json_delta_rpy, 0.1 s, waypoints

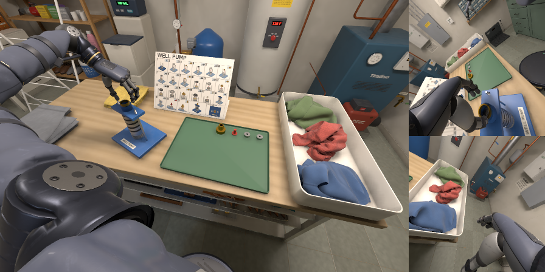R 516 -325 274, 0 0 -100, 100 0 0, 96, tips 15 -12 123, 21 106 124, 4 106 125, -13 107 122, -28 104 102. L 360 597 236, 3 -2 -100, -45 89 -3, 53, tips 15 -12 124, 24 -80 125, 7 -81 126, -10 -41 59, -22 -40 53. Base. Head 36 47. Camera 114 47 585, 55 40 -73, 59 -81 0

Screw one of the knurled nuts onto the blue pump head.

{"right": {"position": {"x": -0.1, "y": -0.9, "z": -0.2}}, "left": {"position": {"x": 11.2, "y": -16.1, "z": 10.3}, "rotation": {"roll": 0.1, "pitch": 0.1, "yaw": 3.2}, "grip": 0.58, "thumb": {"thumb_x": 0.2, "thumb_y": 1.9, "thumb_z": -0.1}, "index": {"index_x": 0.0, "index_y": -1.7, "index_z": 0.0}, "middle": {"middle_x": 0.0, "middle_y": -0.4, "middle_z": 0.0}, "ring": {"ring_x": 0.0, "ring_y": 1.1, "ring_z": 3.7}, "little": {"little_x": 0.2, "little_y": 0.0, "little_z": 3.1}}, "base": {"forward": 0.2, "left": 0.0, "turn_left": -0.1}, "head": {"pan": -0.1, "tilt": 0.0}}
